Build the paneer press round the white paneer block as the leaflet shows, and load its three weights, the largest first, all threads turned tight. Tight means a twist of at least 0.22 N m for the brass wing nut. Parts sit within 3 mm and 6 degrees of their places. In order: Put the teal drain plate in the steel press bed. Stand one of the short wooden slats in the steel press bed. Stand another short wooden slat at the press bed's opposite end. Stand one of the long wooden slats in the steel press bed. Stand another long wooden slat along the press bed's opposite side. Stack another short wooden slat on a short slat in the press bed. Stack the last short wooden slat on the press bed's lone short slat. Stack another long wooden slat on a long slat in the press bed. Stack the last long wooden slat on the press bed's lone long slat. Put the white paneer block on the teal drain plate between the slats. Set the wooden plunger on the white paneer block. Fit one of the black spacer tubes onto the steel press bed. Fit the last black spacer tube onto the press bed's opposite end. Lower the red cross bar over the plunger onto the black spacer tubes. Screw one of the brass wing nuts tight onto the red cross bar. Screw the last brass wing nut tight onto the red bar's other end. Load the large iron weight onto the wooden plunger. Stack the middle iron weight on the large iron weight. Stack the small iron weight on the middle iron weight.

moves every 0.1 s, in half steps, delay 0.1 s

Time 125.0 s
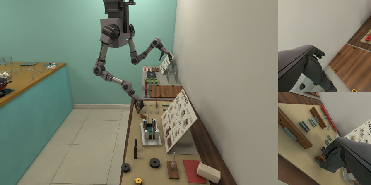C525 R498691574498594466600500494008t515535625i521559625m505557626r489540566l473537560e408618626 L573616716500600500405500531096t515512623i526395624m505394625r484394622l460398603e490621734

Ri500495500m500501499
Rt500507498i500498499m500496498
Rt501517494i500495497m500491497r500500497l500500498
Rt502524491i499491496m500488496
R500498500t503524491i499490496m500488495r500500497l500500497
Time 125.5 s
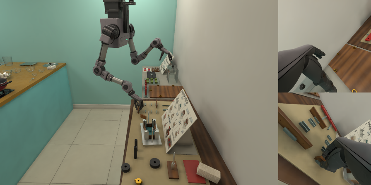C525 R498691574498594466600500494004t515537624i521556625m505556625r489540564l473537559e408618626 L573616716500600500405500531096t515512623i526395624m505394625r484394622l460398603e490621734

R500484500i499489496m500488494r500500497
R500468500l500500498
R499462499m500487493r500500497l500500498
R499466499r500500497l500500498
R500478500
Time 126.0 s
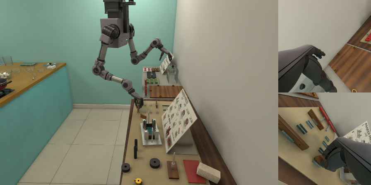C525 R497685574498594466600500494003t515538624i521557625m505555626r489540560l473537555e405617626 L573616716500600500405500531096t515512623i526395624m505394625r484394622l460398603e490621734

Rt503522491r500501497l500501498
hold
hold
R502488496500512500500r500501499l500501498
R503472492500524500500
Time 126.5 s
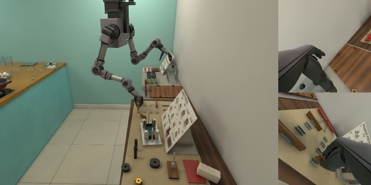C525 R497683574497594466600500493003t515538624i521557625m505555625r488541557l473538553e405617626 L573616716500600500405500531096t515512623i526395624m505394625r484394622l460398603e490621734

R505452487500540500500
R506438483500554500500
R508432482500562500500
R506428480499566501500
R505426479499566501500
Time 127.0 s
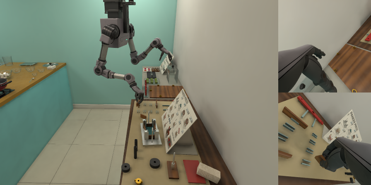C525 R498670571485594470590500457003t515538624i521557625m505555625r488542556l472539551e410619630 L573616716500600500405500531096t515512623i526395624m505394625r484394622l460398603e490621734

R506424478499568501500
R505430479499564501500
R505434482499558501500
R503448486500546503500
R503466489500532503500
